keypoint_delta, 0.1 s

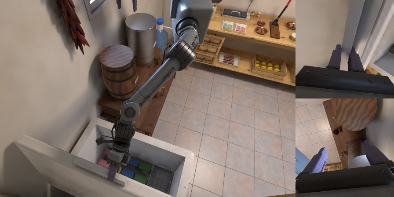R -122 518 1020, 1 100 -4, -93 3 38, 94. L -139 735 118, -26 67 -70, 23 75 62, 22. Base. Camera 2077, 0 83 56, 100 -1 0

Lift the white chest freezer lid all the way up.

R500500500500500500500500500 L492495476495484486505516514
